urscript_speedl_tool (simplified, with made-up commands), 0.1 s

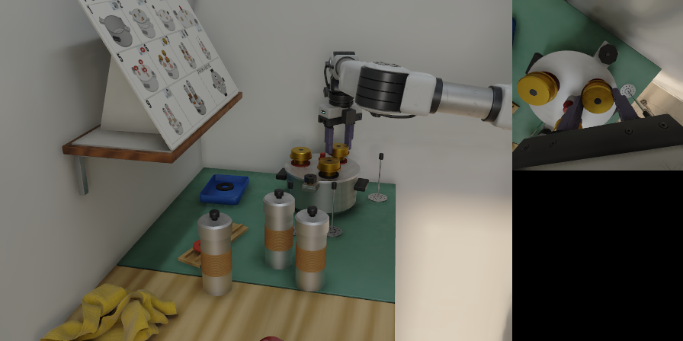R 218 486 1338, 0 100 1, 87 0 50, 52. Base. Camera 633, 0 38 92, 100 1 0

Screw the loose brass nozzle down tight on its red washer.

speedl(in_tool([0.005, -0.002, 0.001, -0.01, -0.04, 2.26]), a=5)
rq_move(156)
set_base([0.000, 0.000, 0.00])
